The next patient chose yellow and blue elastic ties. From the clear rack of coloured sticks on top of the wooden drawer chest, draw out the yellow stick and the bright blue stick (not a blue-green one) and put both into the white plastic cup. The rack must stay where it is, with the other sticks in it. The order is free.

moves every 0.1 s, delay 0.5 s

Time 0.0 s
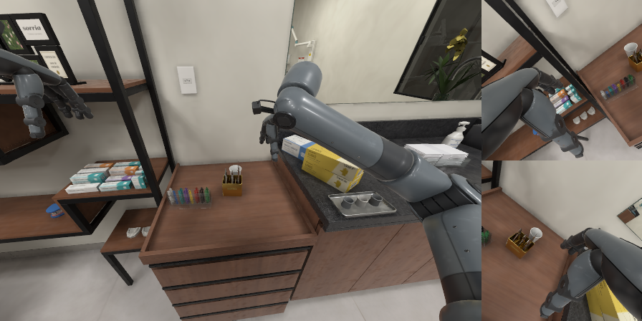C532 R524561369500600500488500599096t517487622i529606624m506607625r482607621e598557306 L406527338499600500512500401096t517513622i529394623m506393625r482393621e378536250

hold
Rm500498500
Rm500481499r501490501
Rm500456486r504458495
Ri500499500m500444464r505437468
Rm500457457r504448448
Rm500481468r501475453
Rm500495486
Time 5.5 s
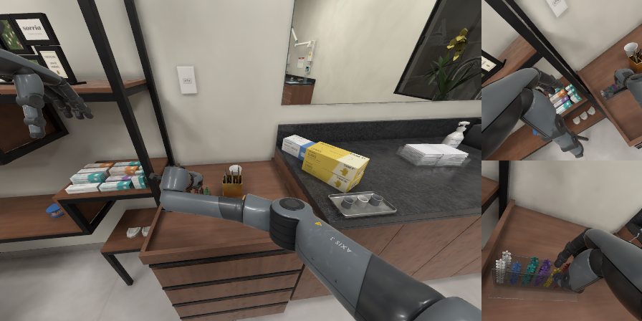C532 R447621386482597517530489595000t517535624i525559625m506544575r487540567e530577312 L406527338499600500512500401096t517513622i529394623m506393625r482393621e378536250

Rt501508497i499492496m500500497r500500497
R500499500t501510496i499491495
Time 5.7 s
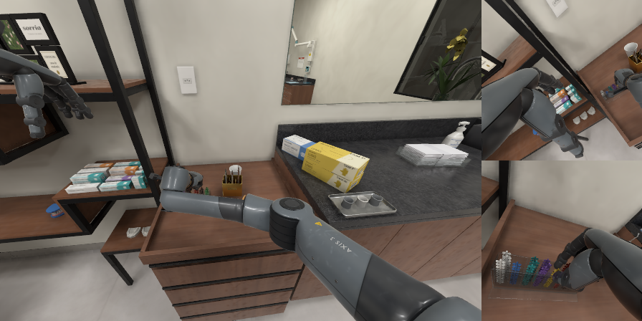C532 R447621386482597517530489595000t517537624i524556625m506544575r487540567e530577312 L406527338499600500512500401096t517513622i529394623m506393625r482393621e378536250

R500495500m500500497r500500497
R500488500t502510497i499491497m500500497r500500497
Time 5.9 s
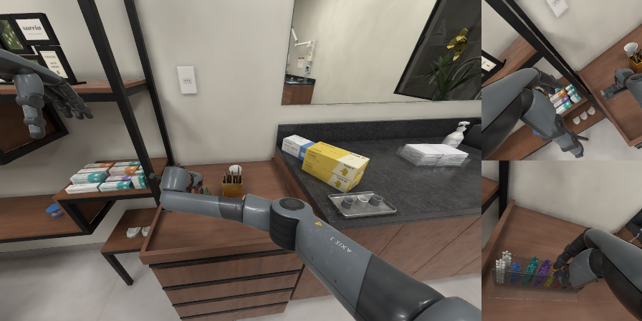C532 R447621386482597517530489595000t517539624i524555625m506544575r487540567e530577312 L406527338499600500512500401096t517513622i529394623m506393625r482393621e378536250

R501478500m500500497r500500497
R501469500m500500497r500500497
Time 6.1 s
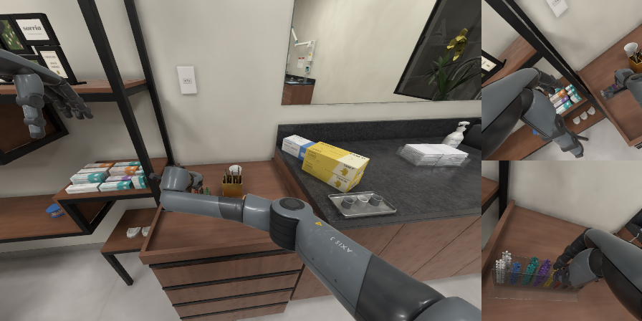C532 R447621386482597517530489595000t517539624i524553625m506544575r487540567e530577312 L406527338499600500512500401096t517513622i529394623m506393625r482393621e378536250

R500462501e501481505
R499460500i499490496m500500497r500500497
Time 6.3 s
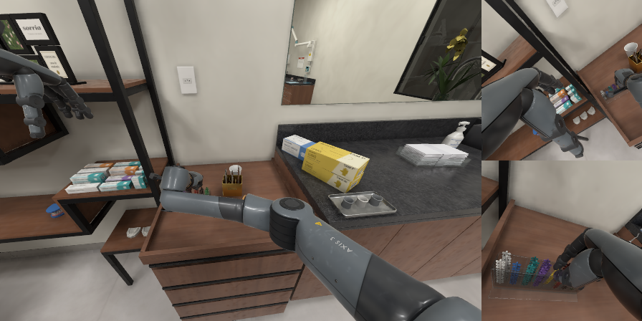C532 R447621386482597517530489595000t516540623i524552624m506544573r487540565e530577312 L406527338499600500512500401096t517513622i529394623m506393625r482393621e378536250

R500467500
R500477500
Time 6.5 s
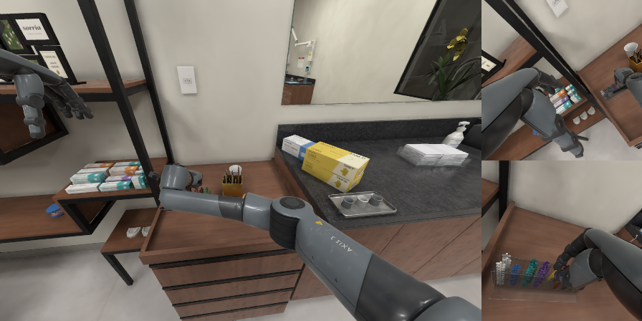C532 R446618386482597517530489595000t516540623i524553624m506544571r487540563e530576313 L406527338499600500512500401096t517513622i529394623m506393625r482393621e378536250

R500489500t503510497m500500497r500501499
R500496500
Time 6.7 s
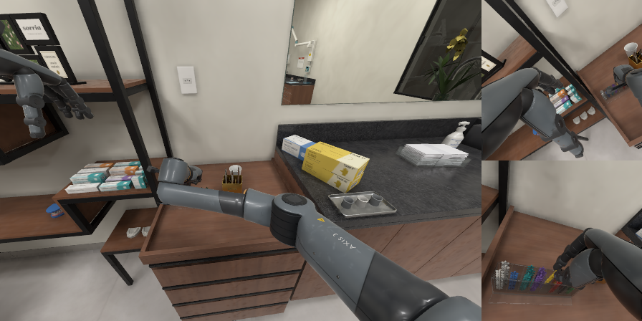C532 R447612386482597517530489595000t516540623i524552625m506544569r487540561e530574314 L406527338499600500512500401096t517513622i529394623m506393625r482393621e378536250

hold
Rm500501499r500501499
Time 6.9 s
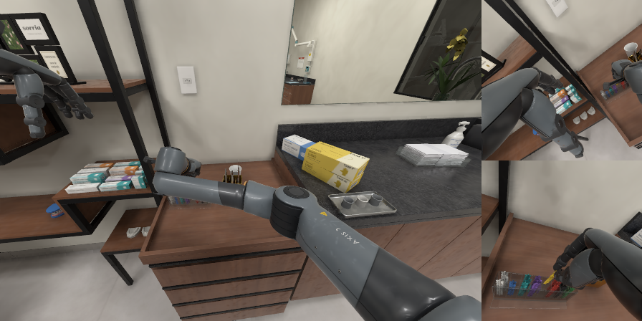C532 R447603386482597517530489595000t516540623i524552625m506544568r487540560e530569315 L406527338499600500512500401096t517513622i529394623m506393625r482393621e378536250

R501500501500499500500
R505499508500498501500
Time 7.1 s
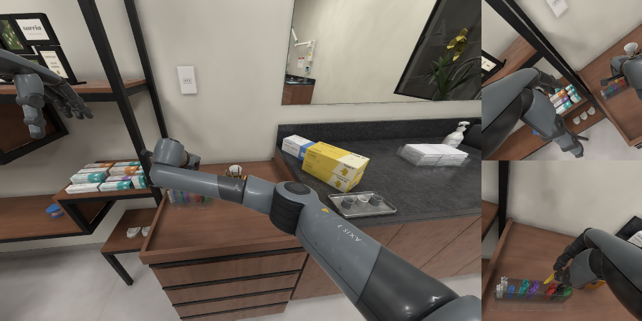C532 R447598386482597517530489595000t516540623i524552625m506544566r487540558e530567315 L406527338499600500512500401096t517513622i529394623m506393625r482393621e378536250

R510498517501496502500
R517497529503492503500
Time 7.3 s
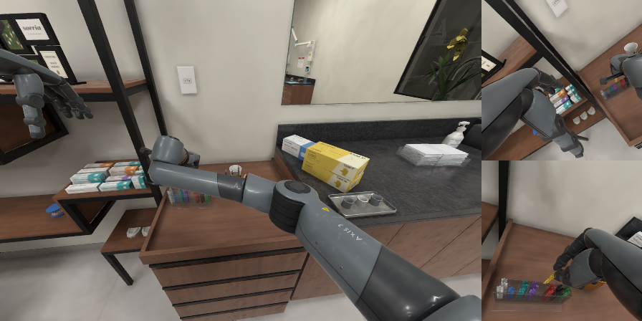C532 R447597386482597517530489595000t516540623i524552625m506544564r487541558e530567315 L406527338499600500512500401096t517513622i529394623m506393625r482393621e378536250

R523495539504489504500
R528495543504488504500e524498507
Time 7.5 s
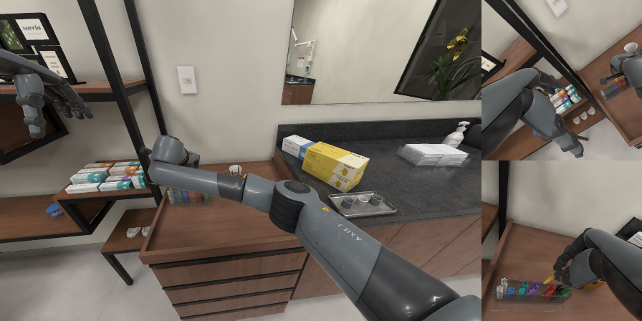C532 R447597386482597517530489595000t516540623i524552625m506544564r487542557e530567315 L406527338499600500512500401096t517513622i529394623m506393625r482393621e378536250

R531495543504488504500e524496506
R534496541504488504500t504510497r500501500
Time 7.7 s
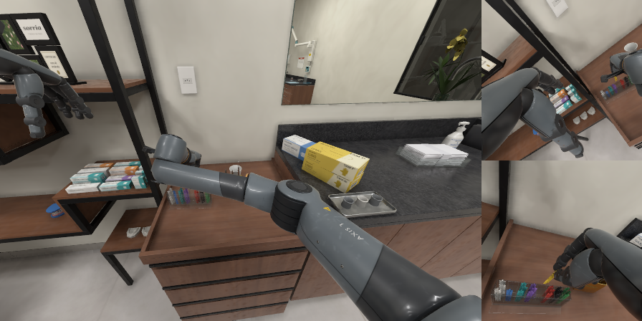C532 R448596389481597517528489595000t516540623i524552625m506545563r487542557e531567315 L406527338499600500512500401096t517513622i529394623m506393625r482393621e378536250

R537498539505488505500
R541501535505487505500
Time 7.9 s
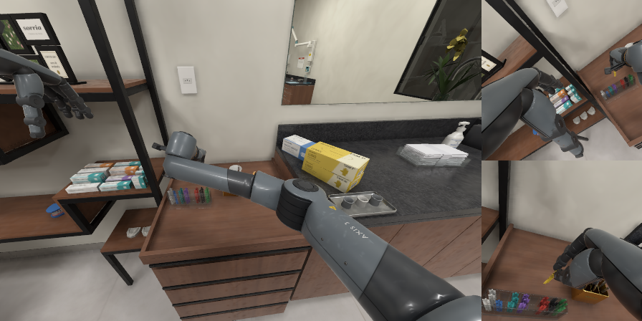C532 R452596396478596518521487597000t516540623i524552625m506545563r487542557e534567316 L406527338499600500512500401096t517513622i529394623m506393625r482393621e378536250

R544503531504487505500
R547503527504488505500
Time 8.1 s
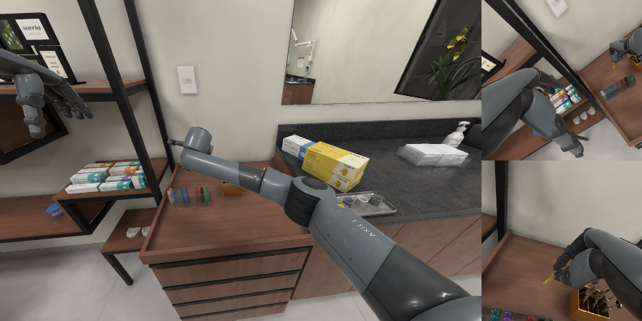C532 R458595405474595518513485598000t516540623i524552625m506545563r487542557e539566318 L406527338499600500512500401096t517513622i529394623m506393625r482393621e378536250

R548505523505488504500
R544505517504489504500e523498499
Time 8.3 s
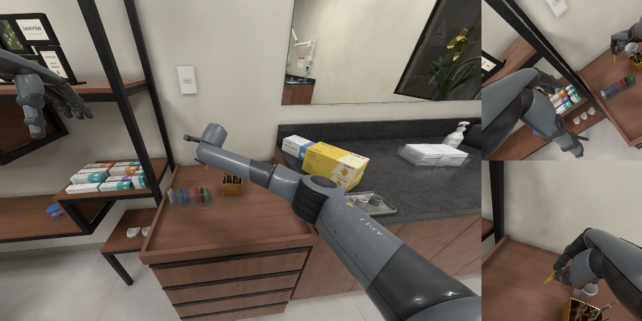C532 R465594414469593518504482598000t516540623i524552625m506545563r486542557e544566319 L406527338499600500512501401096t517513622i529394623m506393625r482393621e378536250

R538505512503491503500
R527503508503493502500
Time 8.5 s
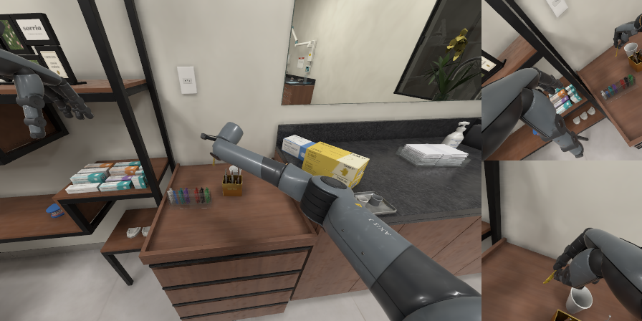C532 R474594421464592518495479598000t516540623i524552625m506545563r486543557e549567319 L406527338499600500512501401096t517513622i529394623m506393625r482393621e378536250

R516503504502495502500
R507501501
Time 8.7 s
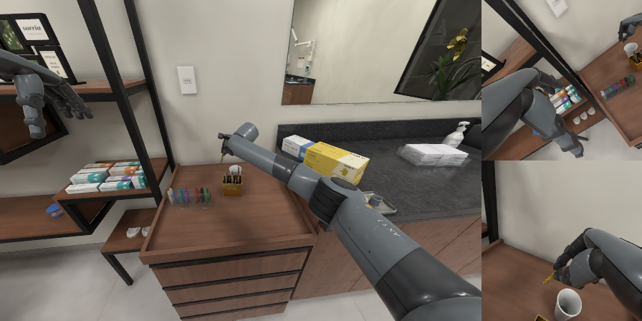C532 R484595427460590517487476596000t516540623i524552625m506545563r486543557e554567319 L406527338499600500512500401096t517513622i529394623m506393625r482393621e378536250

hold
R500500500
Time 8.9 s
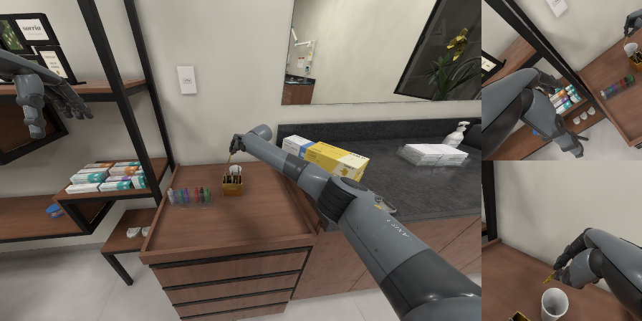C532 R493596430456588517480473594000t516540624i524552625m506545563r486543557e559567319 L406527338499600500512500401096t517513622i529394623m506393625r482393621e378536250

hold
hold
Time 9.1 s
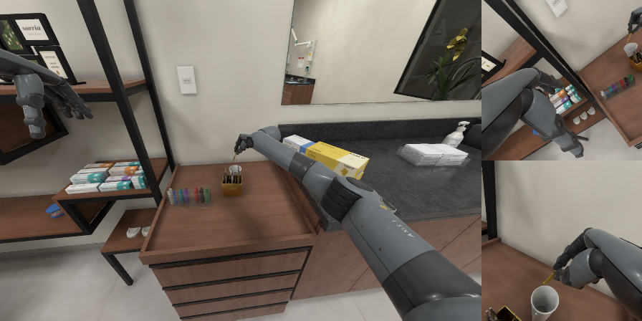C532 R498597432454587516476470592000t516540624i524552625m506545563r486543557e562567319 L406527338499600500512500401096t517513622i529394623m506393625r482393621e378536250

R502506501
R505513501
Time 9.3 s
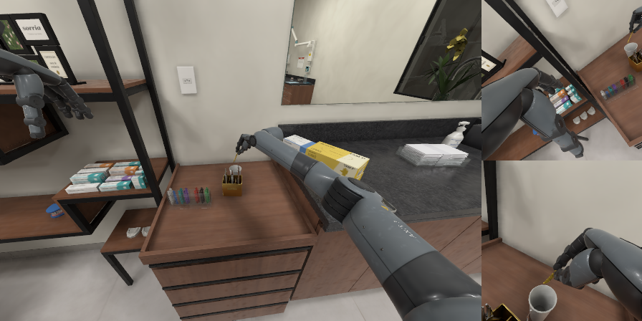C532 R500597432453587516475470592000t516540623i524552625m506545563r486543557e563567319 L406527338499600500512500401096t517513622i529394623m506393625r482393621e378536250

R504523501
R502531500
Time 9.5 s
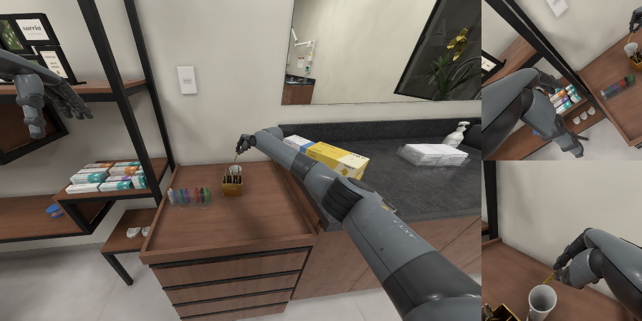C532 R500597432453587516476470592000t516540624i524552625m506545563r486543557e562567319 L406527338499600500512500401096t517513622i529394623m506393625r482393621e378536250

R500534500
R500532500
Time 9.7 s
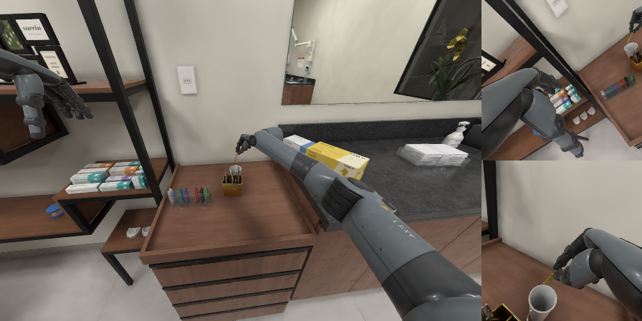C532 R500597432453587516476470592000t516540624i524552625m506545563r486543557e562567319 L406527338499600500512500401096t517513622i529394623m506393625r482393621e378536250

R500526500
R500521499
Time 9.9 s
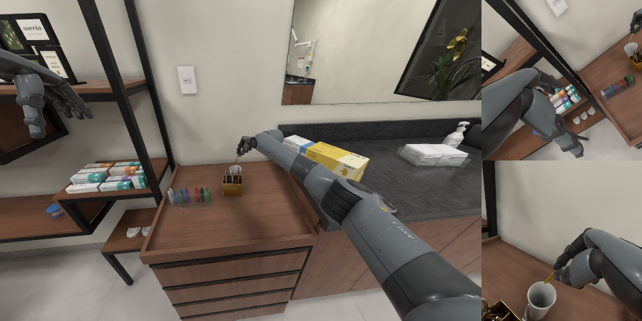C532 R501601432453587516476470592000t516540623i524552625m506545563r486543557e562568319 L406527338499600500512500401096t517513622i529394623m506393625r482393621e378536250

R500513500
R500508500t503508497i499493497
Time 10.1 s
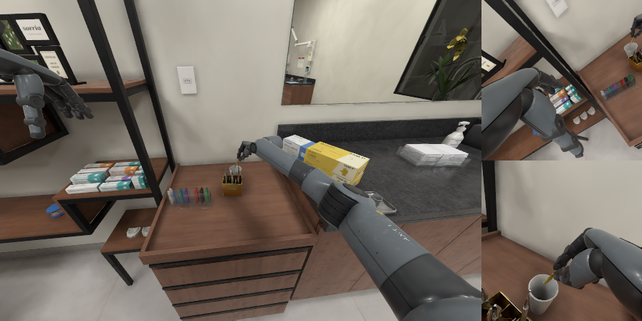C532 R501608432453587516476470592000t516540624i524552625m506545563r486543557e561571318 L406527338499600500512500401096t517513622i529394623m506393625r482393621e378536250

R500504500t501503499i500498499
Rt500499500i500501500
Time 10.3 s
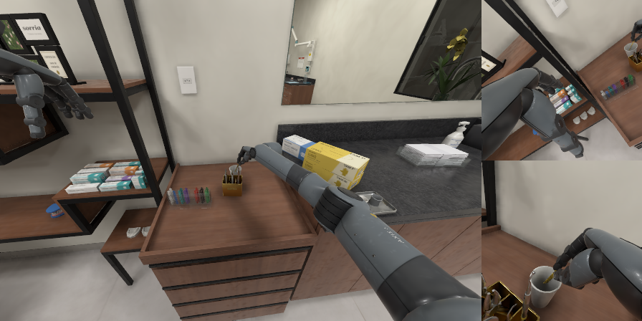C532 R501615432453587516476470592000t516540624i524552625m506545563r486543557e559574318 L406527338499600500512500401096t517513622i529394623m506393625r482393621e378536250

Rt500498500
Rt500497500i500501499
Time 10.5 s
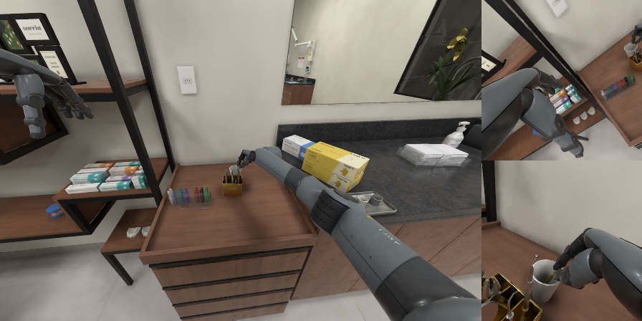C532 R501619432453587516476470592000t516540624i524552625m506545563r486543557e557575318 L406527338499600500512500401096t517513622i529394623m506393625r482393621e378536250

R500502500t500496500i500501499
Rt500493501i500505500m500500502r500499501
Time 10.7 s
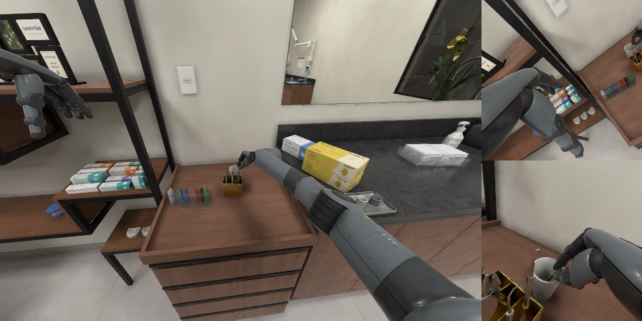C532 R501620433453587516476470592000t516540623i524553625m506545563r486543557e556576318 L406527338499600500512500401096t517513622i529394623m506393625r482393621e378536250

R500501500t501490501i501507500m500499506r500499505
Rt500490501m500498507r500497507
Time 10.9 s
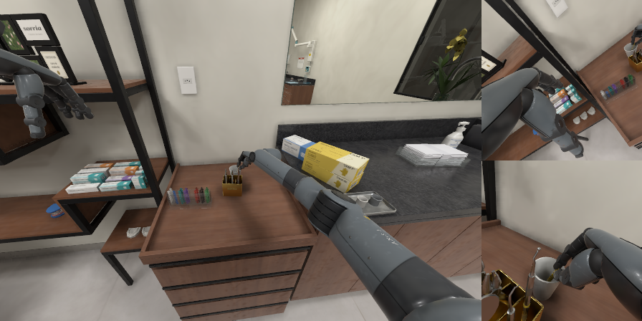C532 R501620433453587516476470592000t516540623i524555625m506545563r486543557e556576318 L406527338499600500512501401096t517513622i529394623m506393625r482393621e378536250

Rt500491500i500503500m500499507r500498507
R500500500t500493500m500500506r500499505
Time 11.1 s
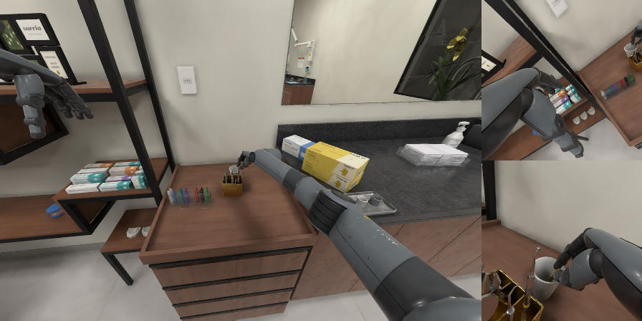C532 R501620433453587516476470592000t516539623i524555625m506545563r486543557e555576318 L406527338499600500512500401096t517513622i529394623m506393625r482393621e378536250

R500493500
R500482500t500493500i500503500r500500502
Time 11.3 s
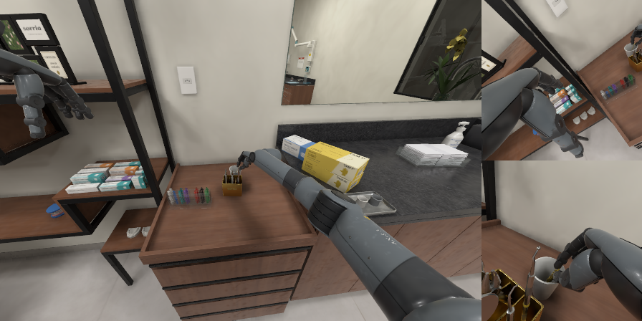C532 R501620433453587516476470592000t517537623i524557625m506545564r487542557e555576318 L406527338499600500512500401096t517513622i529394623m506393625r482393621e378536250

R498466500500501499500t499498500e514487503
R495455498500502499500t499501500
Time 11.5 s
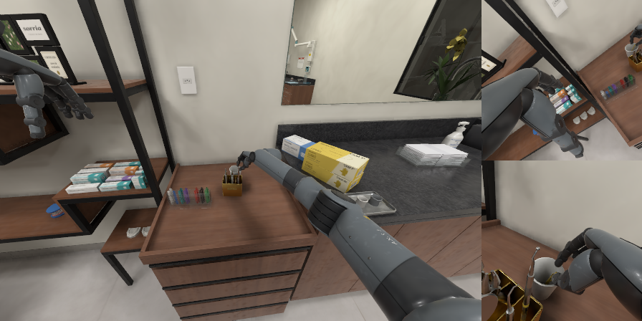C532 R501620433453587516476470592003t517532623i525561624m506543570r487541562e555576318 L406527338499600500512501401096t517513622i529394623m506393625r482393621e378536250

R484455494500504498500t500504500
R471463489500507498500
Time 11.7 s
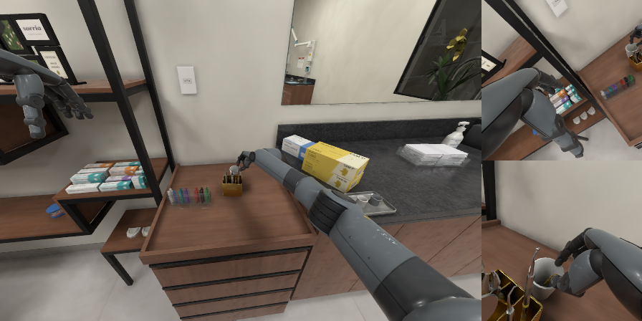C532 R501620432454587516476470592008t517528623i525562625m506543573r487540565e556576318 L406527338499600500512500401096t517513622i529394623m506393625r482393621e378536250

R460476485500508498500
R454487483500508497500
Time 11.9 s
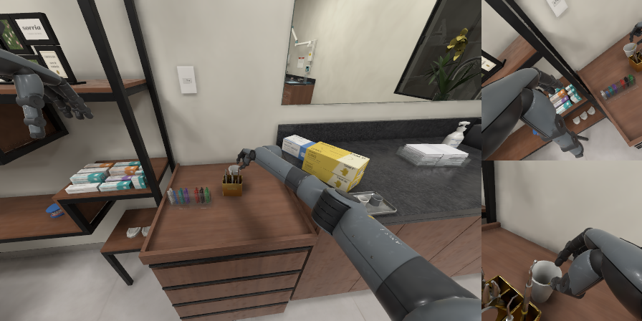C532 R501615432454587516476470592012t517525623i525563625m506543574r487540566e558575317 L406527338499600500512500401096t517513622i529394623m506393625r482393621e378536250

R451495480500508497500
R452500478500508498500
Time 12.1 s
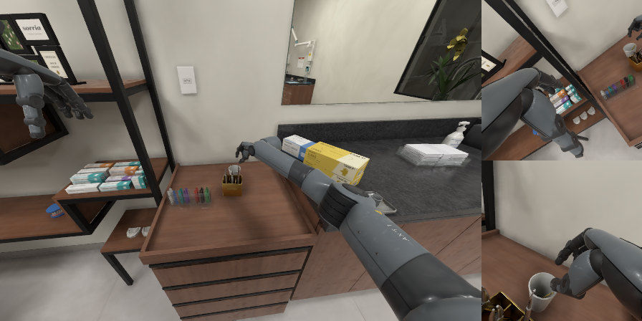C532 R499605432455588517477470593012t516526623i525565625m506544574r487540567e561571318 L406527338499600500512500401096t517513622i529394623m506393625r482393621e378536250

R454504475500507498500
R457507472500508497500
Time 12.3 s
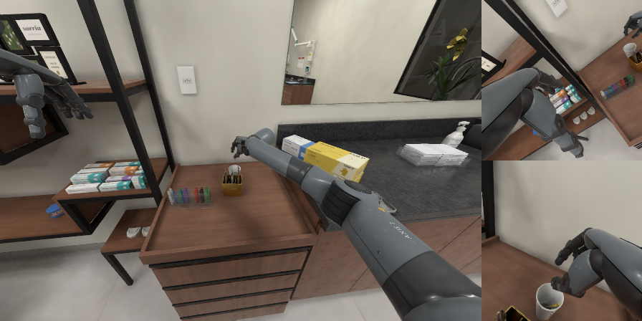C532 R492598429458588519482471594010t517528623i525565625m506544574r487540567e562569319 L406527338499600500512500401096t517513622i529394623m506393625r482393621e378536250

R458510470501508497500e476505496
R459512468501507497500
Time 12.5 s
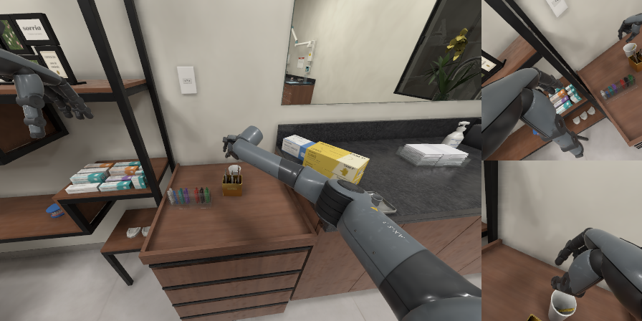C532 R482596425461589522487471595009t517528623i525565625m506544574r487540567e559569319 L406527338499600500512500401096t517513622i529394623m506393625r482393621e378536250

R461514467500507498500
R463515466500508498500
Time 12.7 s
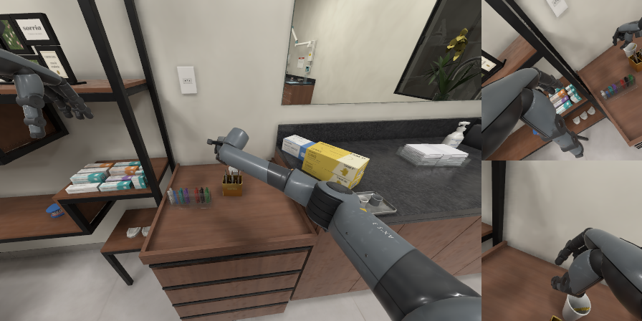C532 R471596420464590524492472596009t517528623i525565625m506544574r487540567e553570319 L406527338499600500512500401096t517513622i529394623m506393625r482393621e378536250

R464516466500508497500
R464516466500507497500
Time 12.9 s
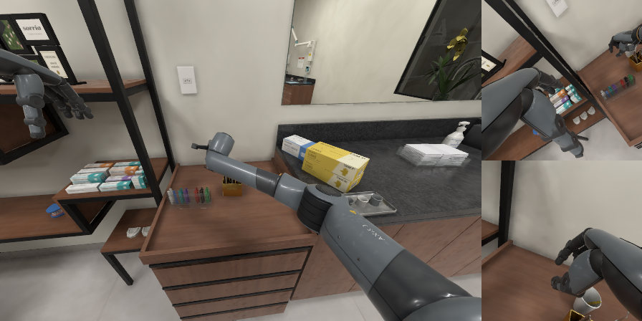C532 R462598414467591526497472596009t517528623i525565625m506544574r487540567e548572318 L406527338499600500512500401096t517513622i529394623m506393625r482393621e378536250

R467515470500507497500e465499486
R472513474500506497500e469494487
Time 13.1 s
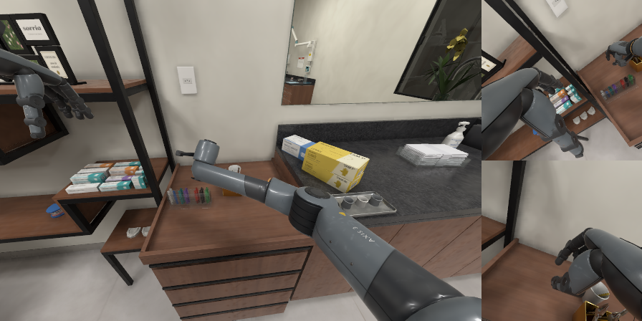C532 R453601406470591528501471596009t517528623i525565625m506544574r487540567e543573317 L406527338499600500512500401096t517513622i529394623m506393625r482393621e378536250

R480508481500504498500e478491491
R488505488e486492496
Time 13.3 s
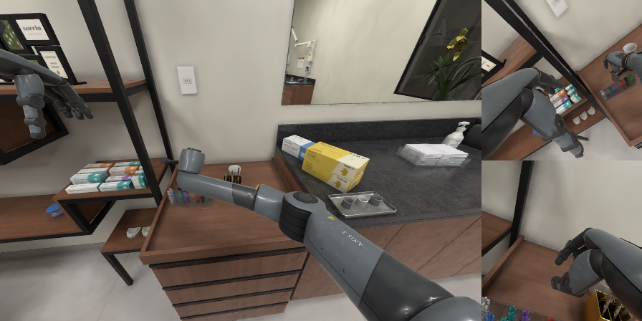C532 R445605399474592530507471595009t517528623i525565625m506544574r487540567e536575315 L406527338499600500512500401096t517513622i529394623m506393625r482393621e378536250

R495502495499501500500e493495498
Re497498500
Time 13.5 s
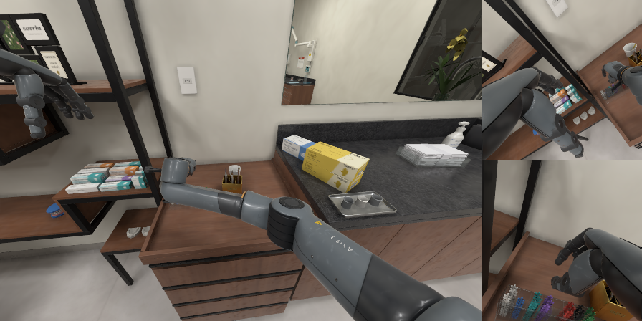C532 R437608392477592531511471595009t517528623i525565625m506544574r487540567e529576312 L406527338499600500512500401096t517513622i529394623m506393625r482393621e378536250

R500500500
hold
